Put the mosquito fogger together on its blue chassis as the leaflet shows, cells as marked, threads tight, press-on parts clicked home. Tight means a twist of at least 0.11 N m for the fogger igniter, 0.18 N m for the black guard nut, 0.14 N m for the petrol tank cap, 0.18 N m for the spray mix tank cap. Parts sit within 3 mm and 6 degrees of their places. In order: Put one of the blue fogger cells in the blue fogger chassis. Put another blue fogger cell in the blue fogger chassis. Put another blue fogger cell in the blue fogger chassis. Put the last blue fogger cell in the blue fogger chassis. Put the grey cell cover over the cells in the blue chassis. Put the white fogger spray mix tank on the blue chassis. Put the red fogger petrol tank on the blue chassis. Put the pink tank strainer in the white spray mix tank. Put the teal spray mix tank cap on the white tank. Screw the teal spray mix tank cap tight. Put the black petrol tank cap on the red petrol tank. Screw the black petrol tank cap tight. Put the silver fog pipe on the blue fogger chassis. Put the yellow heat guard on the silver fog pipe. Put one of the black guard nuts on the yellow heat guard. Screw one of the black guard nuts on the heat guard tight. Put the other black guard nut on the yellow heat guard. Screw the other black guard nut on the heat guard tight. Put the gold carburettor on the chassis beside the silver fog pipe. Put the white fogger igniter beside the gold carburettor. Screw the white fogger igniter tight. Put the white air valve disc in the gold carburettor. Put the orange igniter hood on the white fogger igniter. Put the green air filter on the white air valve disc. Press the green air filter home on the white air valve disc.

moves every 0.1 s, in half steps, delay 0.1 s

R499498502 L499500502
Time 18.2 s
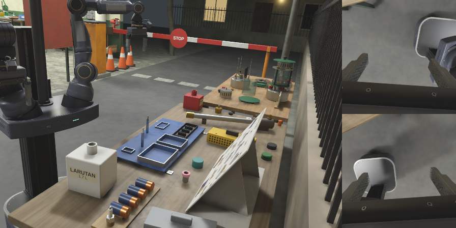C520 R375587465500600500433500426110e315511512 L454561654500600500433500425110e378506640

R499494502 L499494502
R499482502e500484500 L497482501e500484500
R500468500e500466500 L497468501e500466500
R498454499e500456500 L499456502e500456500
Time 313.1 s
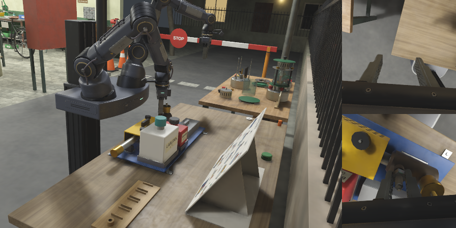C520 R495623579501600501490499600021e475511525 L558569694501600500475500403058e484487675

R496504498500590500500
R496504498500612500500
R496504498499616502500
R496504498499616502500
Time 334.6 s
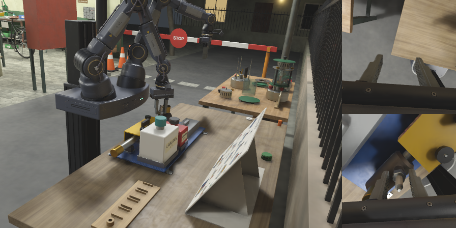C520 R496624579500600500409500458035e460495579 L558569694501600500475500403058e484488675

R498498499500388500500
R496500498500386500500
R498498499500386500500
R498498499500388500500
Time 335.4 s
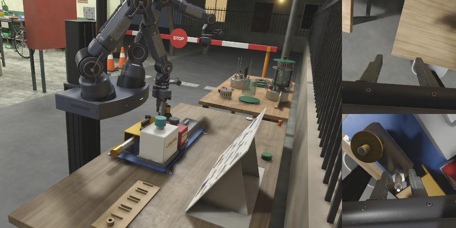C520 R496624579500600500560500420035e466495560 L558569694501600500475500403058e484488675

R496500498500386500500
R497500501500388500500
R497500501500388500500e514514460
R498498499500388500500
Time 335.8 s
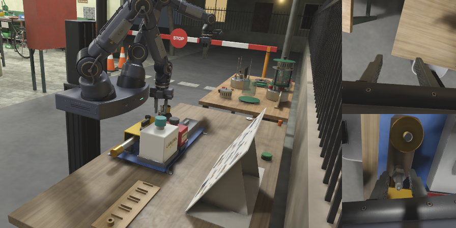C520 R496624579500600500600500491035e469497550 L558569694501600500475500403058e484488675

R496498498500388500500
R496500498500388500500
R498500499500388500500
R498500499500394500491
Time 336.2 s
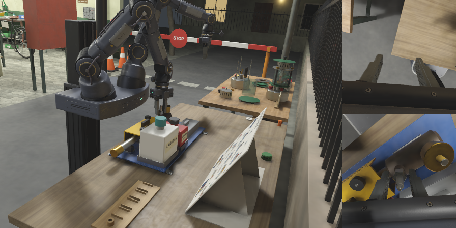C520 R495624579500600500580500560035e472501541 L558569694501600500475500403058e484488675

R498498499500432500500
hold
hold
R497500501500500500491
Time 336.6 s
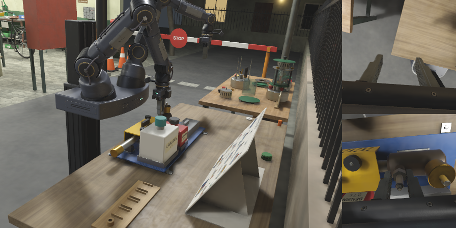C520 R496624579500600500541500591026e473504536 L558569694501600500475500403058e484488675

hold
R496500498500500500491
hold
R496500498500508500500
R496500498500548500500
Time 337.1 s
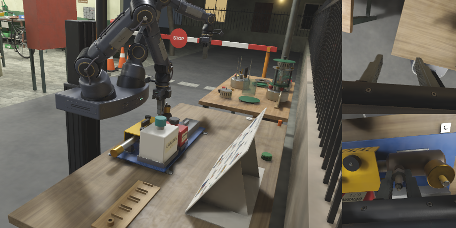C520 R496624579500600500541500591021e473504536 L558569694501600500475500403058e484488675

R496500498500590500500
R496500498500612500500
R496500498500616500500e487478547
R496500498500614500500
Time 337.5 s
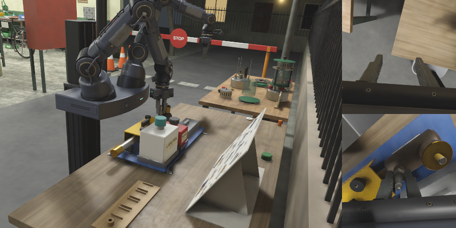C520 R496624579500600500588500548021e472501541 L558569694501600500475500403058e484488675

R496500498500614500500
R496500498500616500500
R496500498500616500500
R496500498500614500500
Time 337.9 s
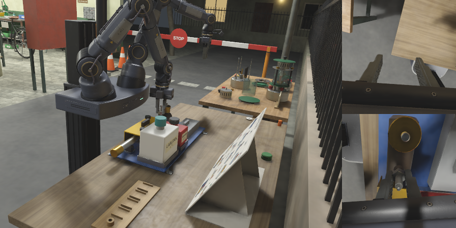C520 R496624579500600500594500466021e469497551 L558569694501600500475500403058e484488675

R498500499500614500500
R498500499500614500500
R498500499500612500500
R498500499500614500500
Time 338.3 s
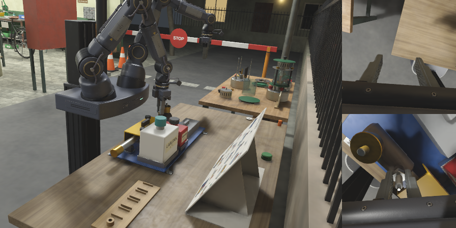C520 R495624579500600500547500412021e466495560 L558569694501600500475500403058e484488675

R499500497500616500500
R497500496500614500500
R497500496498614499500
R497500496498612499500
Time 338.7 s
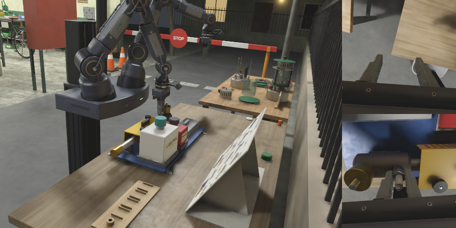C520 R496624579500600500465500406021e463494569 L558569695501600500475500403058e484488675

R497500496500614500500
R497500496500616500500
R497500496500614500500
R497500496500614500500
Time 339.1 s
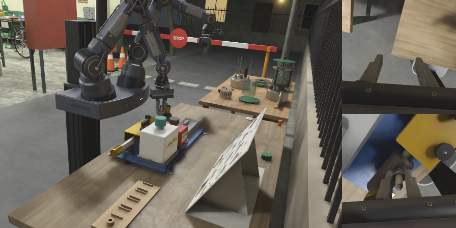C520 R496624580500600500404500473021e460495579 L558569694501600500475500403058e484488675

R497500496499614502500
R497500496499614502500
R496500498500614500500
R495500497498616499500
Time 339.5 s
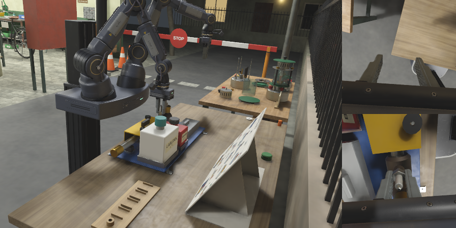C520 R496624579500600501410499544021e457498590 L558569694501600500475500403058e484488675

R495500497500612500500
R496500498499614502500
R496500498499606502500
R496500498500570500500
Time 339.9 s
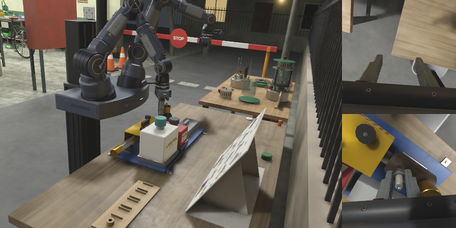C520 R496624579500600500483500599021e454503601 L558569694501600500475500403058e484488675

hold
hold
hold
R497500496500504500515
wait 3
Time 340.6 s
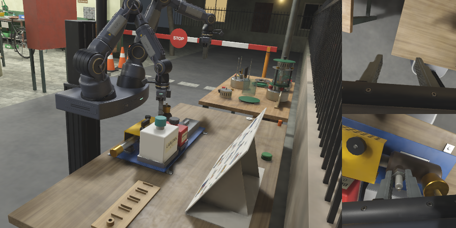C520 R496624579500600500502500600021e453505605 L558569694501600500475500403058e484488675

hold
hold
hold
hold
R497468501 L518516487499498497504
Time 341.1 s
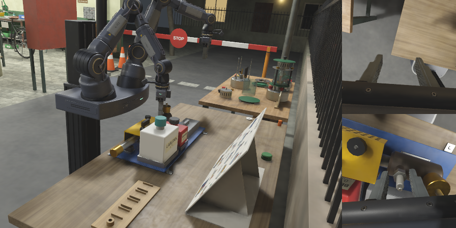C520 R496624579500600500504500600036e453505605 L558569694501600500475500403058e484488675

R498432499500498500500e451474504 L542538472498494495500
R497400496500484500500e432458492 L563558458498492490500
R497382494500468500500e425448474 L575570451498492487500
R497372485500454500500e430432439 L582576446498490486500
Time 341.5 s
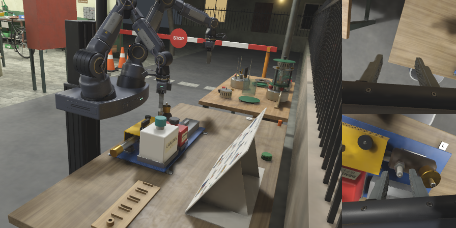C520 R496612579500600500499500600036e444499604 L566576690504600499479500402058e491490675

R495372470499446502500e438432416 L585576445497490485500
R495382450499442502500 L585574445498490483500
R493388431500440500500 L587578446498490483500
R492408408500440500500 L587578446499490484500
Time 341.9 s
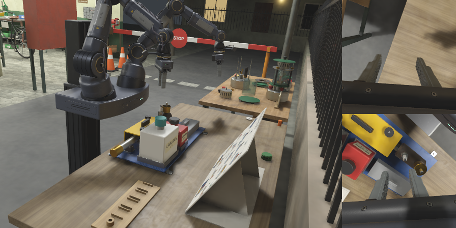C520 R495588575500600500469500595036e430486589 L582591680513599498485500401062e506499673

R490430391499442502500 L587578446499490484500
R489456379499442502500 L587576446499490484500
R486474366498440499500 L587578446499488484500
R481492368498442499500 L586574448499490484500
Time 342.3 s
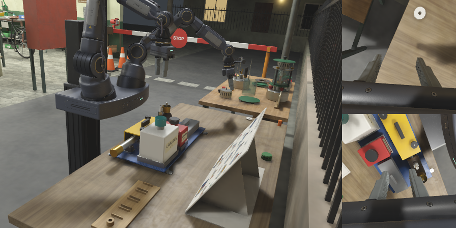C520 R494570552500600501428499569036e424479567 L603610667524597498493500400062e522512666

R476496370500442500500 L585574450499490484500
R468498372500442500500 L584574451499490484500
R459500372498442499500 L580570451501490485500
R450500375498442499500 L564558459502492488500
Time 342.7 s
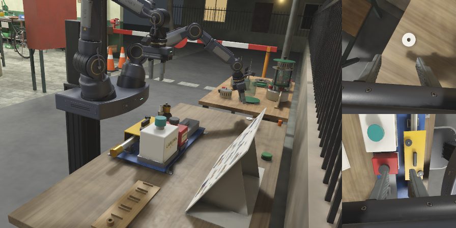C520 R489569524500600501406500533036e421478549 L621627656534594500501500400062e534530658

R447500377497442501500 L547540470501494489500
R441498379499442502500 L525518486
R436500381500440500500 L506504497
R434500384498442499500
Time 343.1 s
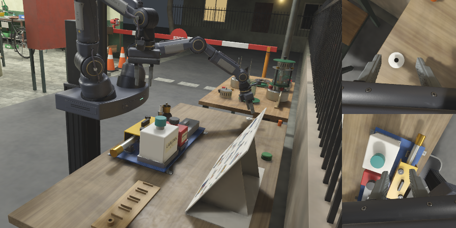C520 R478569498500600501400500491036e417480537 L632636649540591502506500400062e539545651

R432500388498442499500
R433498390499442502500 L499498502
R430498389499442502500
R428500392498442499500
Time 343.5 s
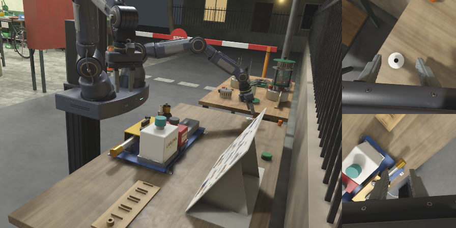C520 R464569473500600501413500451036e419481531 L632636650541591503506500400062e539545651

R427500398498444499500
R439500418498456499500
R455500440500468500500
R476500469499482502500
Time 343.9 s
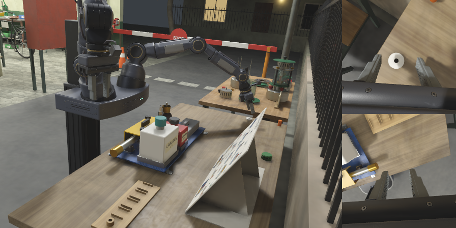C520 R450569452500600500438500422036e426485523 L632636650541591503506500400062e539545651

hold
hold
hold
hold
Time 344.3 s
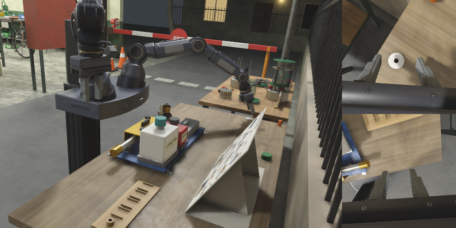C520 R447569448499600500444500417036e428486521 L632636650541591503506500400062e539545651

hold
hold
R498498504
L497496501
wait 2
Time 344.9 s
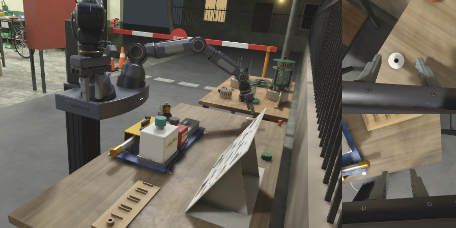C520 R447569449499600500444500417036e427486521 L632636650541591503506500400062e539545651

hold
L500532504
L501562507
L499566506
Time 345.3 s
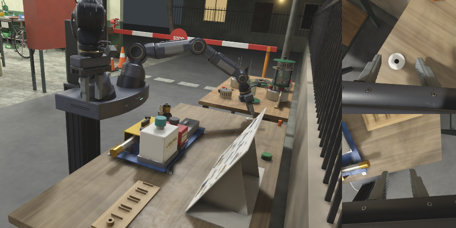C520 R447569449499600500444500417036e427486521 L632638650541591503506500400062e539546651

L501542503500500500495
L497520501
L497506501
L497498501
